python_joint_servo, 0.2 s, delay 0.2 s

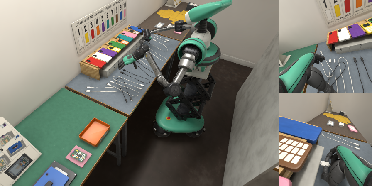R joints 79 30 -85 76 34 -100 149, 630 -247 33, 40 -6 -91, -10 -100 3, 4, tips 15 33 106, 18 60 109, 6 45 63, -10 43 56, -22 42 51. L joints 5 54 33 124 53 -96 36, 434 428 204, 7 -16 -98, -91 -42 0, 96, tips 15 12 123, 21 -106 124, 4 -106 125, -13 -107 122, -28 -104 102. Torso joints 228. Base. Camera -85 1346 1014, 28 -64 -72, -88 -46 6
right.servo_j([1.375, 0.524, -1.482, 1.319, 0.598, -1.744, 2.598])
right.gripper.move(0.004)
right.move_thumb(0.015, 0.033, 0.106)
right.move_index(0.018, 0.060, 0.109)
right.move_middle(0.006, 0.045, 0.063)
right.move_ring(-0.010, 0.043, 0.056)
right.move_little(-0.022, 0.042, 0.051)
left.servo_j([0.095, 0.938, 0.571, 2.169, 0.930, -1.675, 0.635])
left.gripper.move(0.096)
left.move_thumb(0.015, 0.012, 0.123)
left.move_index(0.021, -0.106, 0.124)
left.move_middle(0.004, -0.106, 0.125)
left.move_ring(-0.013, -0.107, 0.122)
left.move_little(-0.028, -0.104, 0.102)
torso.move(0.228)
base.move(0.000, 0.000, 0.000)

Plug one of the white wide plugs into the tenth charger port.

right.servo_j([1.375, 0.540, -1.526, 1.359, 0.530, -1.696, 2.712])
right.gripper.move(0.000)
right.move_thumb(0.020, 0.049, 0.097)
right.move_index(0.022, 0.042, 0.097)
right.move_little(-0.021, 0.042, 0.051)
left.servo_j([0.098, 0.940, 0.567, 2.164, 0.930, -1.672, 0.634])
